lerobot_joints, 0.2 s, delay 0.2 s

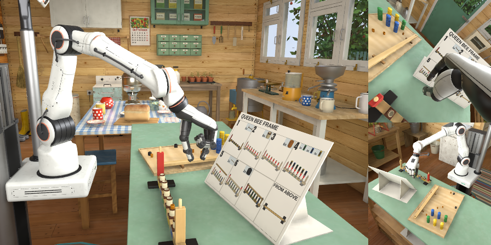R joints 37 11 102 23 56 -87, 587 -255 135, -1 -1 -100, 97 24 -1, 10, tips 22 44 176, 22 89 178, 9 62 105, -14 57 93, -31 55 84. Torso joints 397. Base. Camera 386 -1229 486, 15 96 -23, 99 -15 1
{"j1.pos": 37.0, "j2.pos": 11.5, "j3.pos": 101.9, "j4.pos": 22.9, "j5.pos": 56.3, "j6.pos": -87.4, "grip.pos": 7, "thumb_x.pos": 21.6, "thumb_y.pos": 44.1, "thumb_z.pos": 176.3, "index_x.pos": 21.7, "index_y.pos": 89.3, "index_z.pos": 178.3, "middle_x.pos": 9.0, "middle_y.pos": 61.5, "middle_z.pos": 105.1, "ring_x.pos": -14.0, "ring_y.pos": 57.2, "ring_z.pos": 93.5, "little_x.pos": -30.7, "little_y.pos": 55.1, "little_z.pos": 84.4, "t1.pos": 397.3, "forward.pos": 0.0, "left.pos": 0.0, "turn_left.pos": 0.0}

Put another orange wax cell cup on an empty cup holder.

{"j1.pos": 25.4, "j2.pos": 9.7, "j3.pos": 104.8, "j4.pos": 22.7, "j5.pos": 46.7, "j6.pos": -72.5, "grip.pos": 7, "thumb_x.pos": 21.7, "thumb_y.pos": 44.1, "thumb_z.pos": 176.3, "index_x.pos": 21.9, "index_y.pos": 89.5, "index_z.pos": 177.6, "middle_x.pos": 8.3, "middle_y.pos": 61.4, "middle_z.pos": 105.0, "ring_x.pos": -14.1, "ring_y.pos": 57.2, "ring_z.pos": 93.1, "little_x.pos": -30.4, "little_y.pos": 55.0, "little_z.pos": 84.4, "t1.pos": 397.3, "forward.pos": 0.1, "left.pos": 0.2, "turn_left.pos": 0.0}
